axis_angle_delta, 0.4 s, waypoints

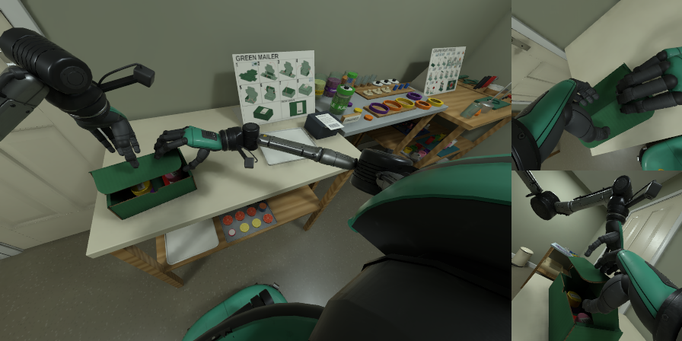R 507 -30 142, 17 78 -60, 13 59 80, 68, tips 15 5 124, 21 89 126, 4 87 125, -13 89 121, -27 88 109. L 528 49 178, -25 1 -97, -97 -2 25, 60, tips 15 -10 124, 21 -85 125, 4 -85 125, -12 -85 122, -28 -87 109. Base. Head -30 42. Camera 129 -41 485, 55 -37 -75, -50 -87 7

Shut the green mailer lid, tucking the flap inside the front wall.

right position: 5.0 -2.1 0.4; rotation: -0.91 0.28 -0.30 12.3; gripper: 7.0; thumb: 0.0 -0.1 0.0; index: 0.0 0.2 0.0; middle: -0.1 -0.1 0.0; ring: 0.0 0.2 0.0; little: -0.1 0.4 -0.1
left position: 0.0 -0.4 -1.8; rotation: -0.06 -0.99 0.10 6.6; gripper: 6.1; thumb: 0.0 0.0 0.0; index: 0.0 0.0 0.0; middle: 0.0 0.0 0.0; ring: 0.0 0.2 0.0; little: 0.0 0.1 0.0
